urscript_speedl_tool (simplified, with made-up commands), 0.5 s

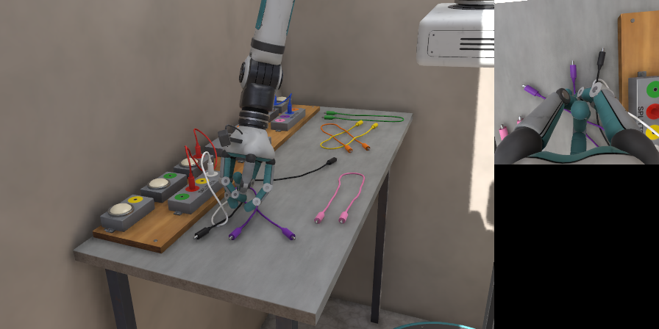R -35 418 817, -21 91 -36, -14 34 93, 23, tips 0 20 113, -4 5 130, 10 13 146, 15 -15 88, -16 -5 146. Base. Camera 473, -2 38 92, 100 5 0

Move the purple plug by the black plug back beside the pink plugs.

speedl(in_tool([0.016, -0.030, 0.080, 0.01, -0.01, -0.05]), a=5)
rq_move(211)
set_thumb([0.000, 0.000, 0.003])
set_index([0.000, 0.000, 0.000])
set_middle([0.000, 0.000, 0.000])
set_ring([0.000, 0.000, 0.000])
set_little([0.000, 0.000, 0.000])
set_base([0.000, 0.000, 0.000])
